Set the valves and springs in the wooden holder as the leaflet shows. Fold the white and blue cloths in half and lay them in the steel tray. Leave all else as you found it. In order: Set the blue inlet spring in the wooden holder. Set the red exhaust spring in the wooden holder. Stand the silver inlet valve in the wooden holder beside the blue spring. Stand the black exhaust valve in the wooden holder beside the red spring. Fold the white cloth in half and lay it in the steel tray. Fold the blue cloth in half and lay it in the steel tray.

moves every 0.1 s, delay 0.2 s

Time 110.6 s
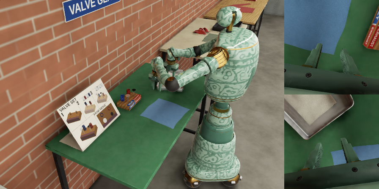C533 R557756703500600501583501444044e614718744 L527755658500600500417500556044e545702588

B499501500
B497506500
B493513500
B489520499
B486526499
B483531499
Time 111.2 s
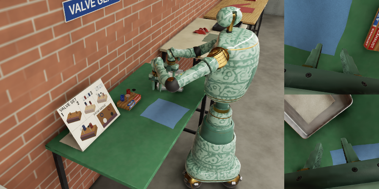C533 R557756697500600500582500443044e614718737 L527755652500600500417500556044e545702582

B481534499
B480536499
B480536499
B480535499
B482532499
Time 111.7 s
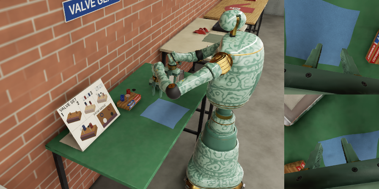C533 R557756676500600501582501443044e614718716 L526755631500600500417500556044e544702561

B485528499
B488523499
B491516500
B495508500
hold
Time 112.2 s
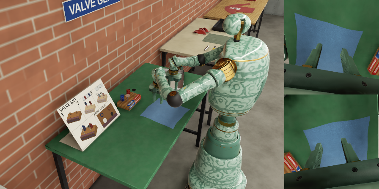C533 R556756660500600501582501443044e614718700 L526755615500600501418500557044e544702545

hold
hold
hold
hold
hold
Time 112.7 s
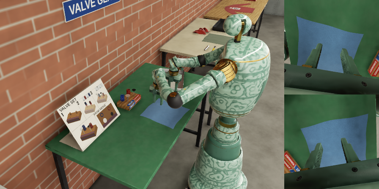C533 R557756659500600501582501443044e614718700 L526755615500600500418500557044e544702544

hold
R501508500 L500508500
R502517500 L501518500
R503529500 L501530500
R504539501 L500540500
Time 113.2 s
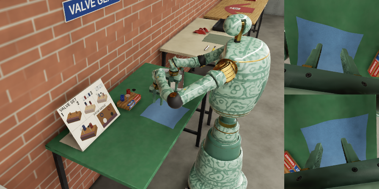C533 R557758659500600501582500443044e615720699 L526757615500600500418500557044e545704545

R504544501499500500500 L501544500
R503543501 L501543500
R502538500 L501538500
R501531500 L501531500
R501523500 L501523500
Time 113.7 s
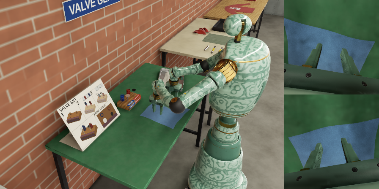C533 R559780660501600500582499443044e621729694 L526779615500600500418500557044e550714547

R501516500 L500517500
R500510500 L500510500
R500505500 L500505500
R500502500
R500502500
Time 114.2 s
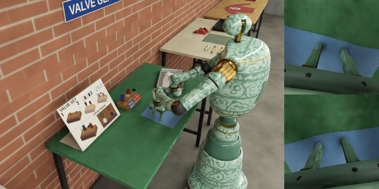C533 R559790660500600500582500443044e623730693 L526789615500600500418500557044e551718549

hold
hold
R500503500500500500490 L500503500499501500490
R500503500500500500490 L500503500499501500490
R500503500500500500490 L501503499500500499490
R500503500500500500490 L501504499500500499490
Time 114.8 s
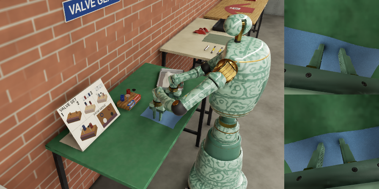C533 R559790660500600500582500443035e622730692 L526789616499600500418499557035e551718549

R500503501500500500490 L501504499500500499490
R500503501500500500490 L501503499500500499490
R500501501500500500492 L501501499499500499490
R501499501500500500491 L501499499499500500492
R501499500500500500495 L501499499500500500492
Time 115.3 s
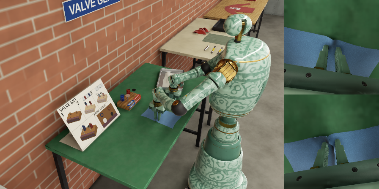C533 R559790660500600500582500443007e622730693 L526789616500600500418500557009e551718549

R501499500
L500499499500500500495
hold
hold
hold
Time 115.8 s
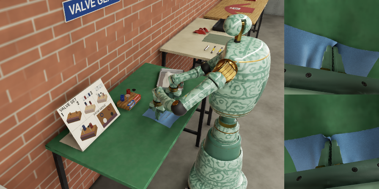C533 R559790660500600499582500443003e623731693 L526789616500600500418500557002e551718549

R500496501 L500496499
R500490501 L500491499
R501482500 L499482500
R501475500 L499474500
R501469501 L500468499
R501465501 L500465500
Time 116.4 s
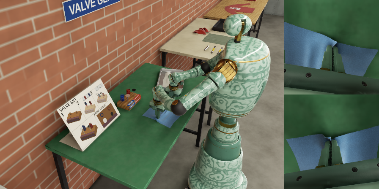C533 R559782660500600499582500443003e622729695 L526781615499600500418499557002e550715547

R500462501 L500462500
R500461502 L500461501
R500464509501498500500e492486512 L502463507500498500500
R499469519501496501500e496487516 L504468514500496501500
R498476531502495503500e502489522 L506475524500495503500
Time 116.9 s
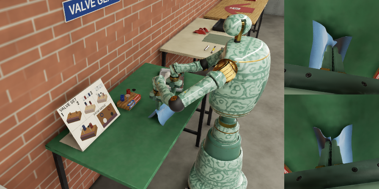C533 R559764661499600500582500443003e618723700 L526763616499600501418499557002e545705546

R497480540502494504500e507491526 L507480533501494504500
R496483546502493504500e510494526 L509482537501493505500
R495484547502492504500e511495524 L510483538502492505500
R496484547502492504500e512495522 L510483539502492505500
R496484547503492504500e512495520 L510483540502492505500
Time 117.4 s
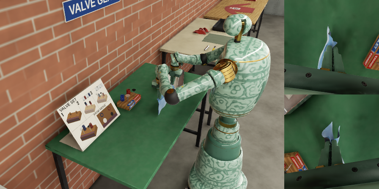C533 R557751683491600502589509455003e622719713 L531750634492600503411491545002e540702560

R495484546503492505500e511495517 L511483540502492505500
R495484545502492505500e511496515 L511484539502492506500
R495484545502492504500e509496513 L510484540502491506500
R495484545503493505500 L510483540502492505500
R495484543503493505500 L510484539502493505500
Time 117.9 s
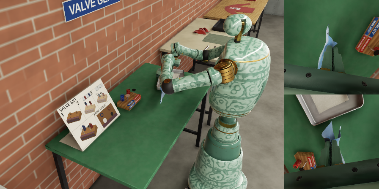C533 R555743706483598503593517469003e629716723 L537742654483598505407482532002e539696582

R496485539502493504500 L510485536502493505500
R497488529502495503500 L508489527501494503500
R498492519502497503500 L505492517501496502500
R499496509 L502496508
hold
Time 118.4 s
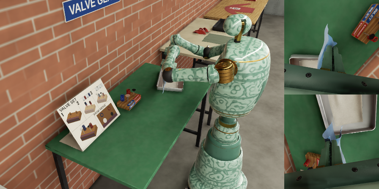C533 R553735727475597504595526481003e632713727 L542734673475597505405475519001e542690599

hold
hold
B501498500
B504491500
B508481500
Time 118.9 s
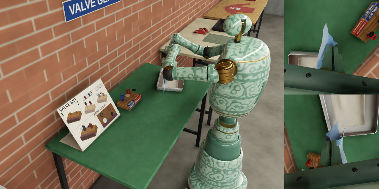C533 R553735728474597505595526482002e632713728 L542734673475597505405474519001e542690600

B513471500
B517463500
B519456501
B521452501
L501499500 B522450500
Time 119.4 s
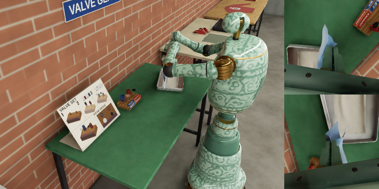C533 R555735744475597505595526481002e634713747 L544734689475597505405474519001e544690619

B522451500
B520454500
B518459500
B514468501
B510477500
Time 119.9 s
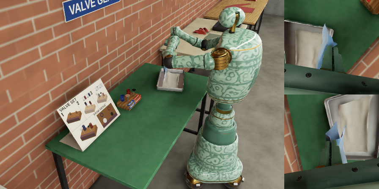C533 R558735775474597505595526482002e637713774 L547734720475597505405474519001e547689646

B506487500
hold
hold
hold
hold
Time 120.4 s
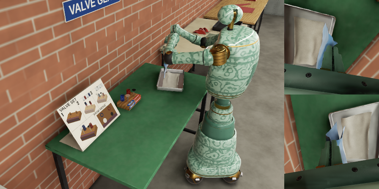C533 R558735781474597505595526482002e637713781 L548734727475597505405474518001e548689653

hold
hold
hold
R501505500 L500505500
R501512500 L501512500
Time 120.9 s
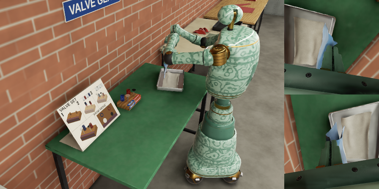C533 R559735781474597505595526482002e637713781 L548734727475597505405474518001e548689653

R501520501 L501520500
R501525501 L500524500
R501522501 L501522500
R501514501 L501515500
R500506500 L500507500
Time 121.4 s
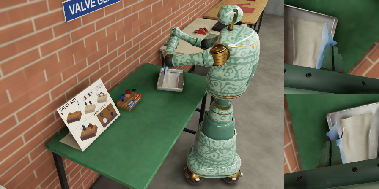C533 R559745781475597505595526482002e640718779 L548743727475597505405474518001e550696653

R500502500
hold
R501499500
hold
hold
hold
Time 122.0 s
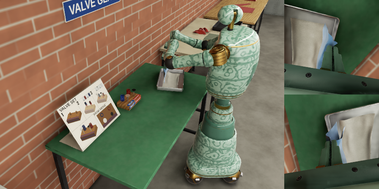C533 R559747782474597505595526482002e640719779 L548746727475597505405474518001e550698653

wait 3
R497504501 L498504500
R494509501 L495510500
R491516501 L491517500
R490522501 L491522500
R496525500 L497526499500500501500
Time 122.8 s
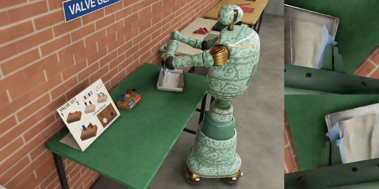C533 R556751782475597505595526482002e639720777 L546751727475597505405474518001e551700653

R504526499500500501500 L504527498501500502500
R512525499500500503500 L511525498501500503500
R516523498501500504500 L517524497500500504500
R519522497501500504500e527519499 L520522496500500504500
R520522497501500505500 L520522496501500504500
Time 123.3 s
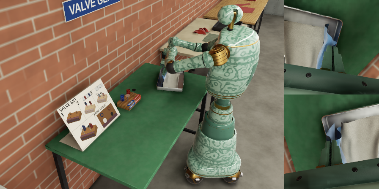C533 R559765781472596505594529482002e645726775 L548765727471596505406471518001e555708652

R520522497501500505500 L520522496501500504500
R520521497501500505500 L520521496501500505500
R520521497501500504500 L520521496501500505500
R520520497501500504500 L520520496500500505500
R518517497501500505500 L518517496500500505500
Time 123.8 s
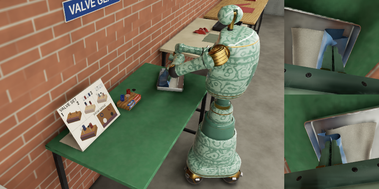C533 R569776780464593507591537483002e661734775 L558776725464593507409463517001e559716652

R516514498501500505500 L516514497501500505500
R513511498500501504500 L514511497501500504500
R511508498500501504500 L511507498501500504500
R508505499501500503500 L508505498500500503500
R505502499501500502500 L505503498500500502500
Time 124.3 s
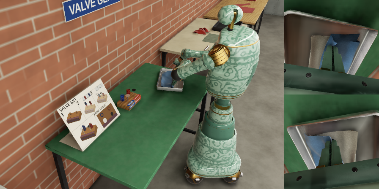C533 R577784778456590508588544483002e674737774 L567784723456589509412455517001e564722653

R503501499500500501500
hold
hold
R500501500500500500516 L500500500499500500516
hold
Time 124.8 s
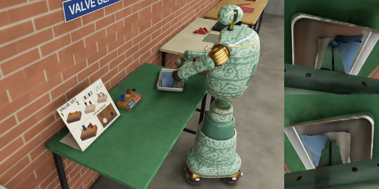C533 R579785777454588508587547483002e677737774 L569785723454588509413453516001e565722653

R500500500 L501499500500500500500
hold
R501498500
R503496499 L502496499
R506492499 L505491499
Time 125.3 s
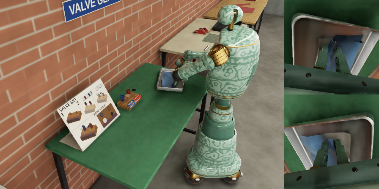C533 R579785778454588508587547483018e677737774 L569785723454588509413453517017e565722653

R509485499 L509485499
R511480498501500499500 L512480498
R511473499 L511474498
R509467500500500499532e504492509 L507469497500499499532
R510463504501500497500e499490511 L501464493500500497500
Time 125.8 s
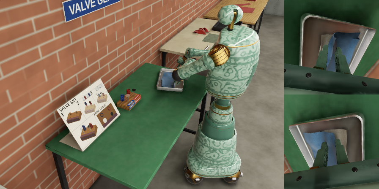C533 R584774777454588509587547484018e681735777 L574774722454588509413453517019e564721653

R513460508502501494500 L496460486502501494500
R517461512503503491500 L492461479503502492500
R519464515504504490500 L490465475503503490500
R516472513504503492500 L491473479503503491500
R511482509503502494500 L494482486502502494500
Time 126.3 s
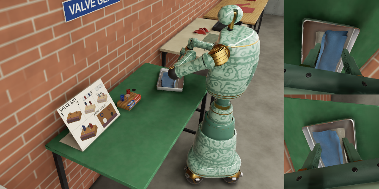C533 R592756782465593515591537482050e679726786 L571755713465593514409463518049e554713643

R506491505501501496500 L497492493
hold
L500500499
L500499499
hold
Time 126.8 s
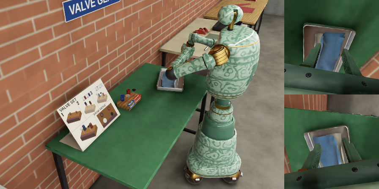C533 R595751784471594517593532481050e678722790 L569751710471594517407468519049e551710638

hold
hold
L499500499
hold
hold
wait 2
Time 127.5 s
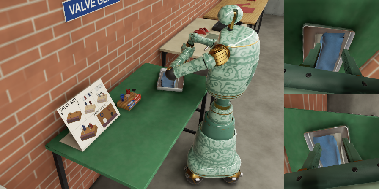C533 R595751784471594517593532481050e678722790 L569751709471594516407468519049e551710637

hold
hold
hold
hold
hold
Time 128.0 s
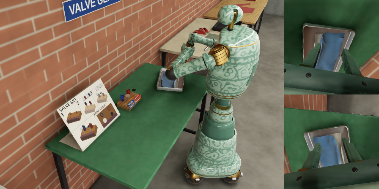C533 R595751784471594517593532481050e678722790 L569751709471594516407468519049e551710637

hold
hold
hold
hold
hold
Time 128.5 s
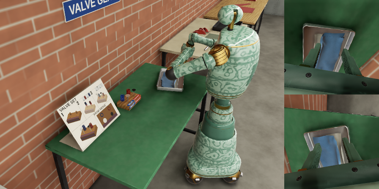C533 R595751784471594517593532481050e678722790 L569751709471594516407468519049e551710637

done
